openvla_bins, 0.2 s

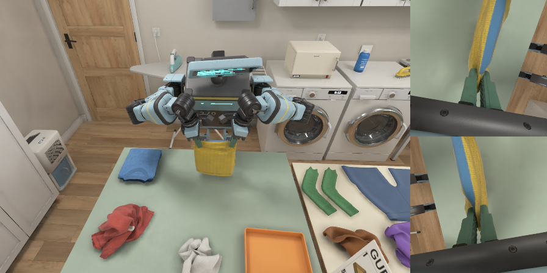R -24 31 998, 27 71 65, -1 68 -73, 7. L 114 30 996, -24 72 65, 1 -67 74, 7. Base. Camera 869, -1 -78 -62

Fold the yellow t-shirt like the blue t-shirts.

118 131 125 130 112 116 0 117 123 134 130 112 115 10 128 128 128
